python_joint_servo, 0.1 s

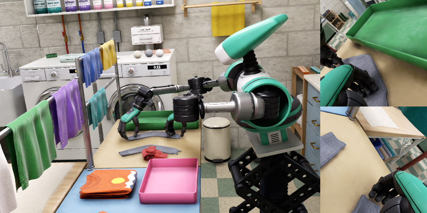R joints 80 44 -68 90 66 -61 15, 627 -148 22, 0 1 -100, 88 47 0, 32, tips 15 24 124, 21 71 125, 4 71 125, -12 72 122, -27 74 109. L joints 103 10 -99 113 51 -73 82, 396 -145 22, 1 -1 -100, -87 49 -2, 33, tips 15 -24 124, 21 -71 125, 4 -72 125, -12 -72 121, -28 -74 109. Torso joints 201. Base. Camera 369 1550 675, 6 -96 -29, -100 -4 -8
right.servo_j([1.392, 0.776, -1.192, 1.563, 1.159, -1.058, 0.270])
right.gripper.move(0.032)
right.move_thumb(0.015, 0.024, 0.124)
right.move_index(0.021, 0.071, 0.125)
right.move_middle(0.004, 0.071, 0.125)
right.move_ring(-0.012, 0.072, 0.122)
right.move_little(-0.027, 0.074, 0.109)
left.servo_j([1.801, 0.175, -1.725, 1.975, 0.896, -1.273, 1.440])
left.gripper.move(0.033)
left.move_thumb(0.015, -0.024, 0.124)
left.move_index(0.021, -0.071, 0.125)
left.move_middle(0.004, -0.072, 0.125)
left.move_ring(-0.012, -0.072, 0.121)
left.move_little(-0.028, -0.074, 0.109)
torso.move(0.201)
base.move(0.000, 0.000, 0.000)

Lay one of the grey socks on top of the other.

right.servo_j([1.384, 0.777, -1.194, 1.563, 1.154, -1.050, 0.271])
right.gripper.move(0.033)
right.move_thumb(0.015, 0.023, 0.124)
right.move_middle(0.004, 0.072, 0.125)
left.servo_j([1.802, 0.175, -1.740, 1.977, 0.887, -1.265, 1.451])
left.gripper.move(0.028)
left.move_thumb(0.015, -0.023, 0.124)
left.move_index(0.021, -0.071, 0.126)
left.move_middle(0.004, -0.071, 0.125)
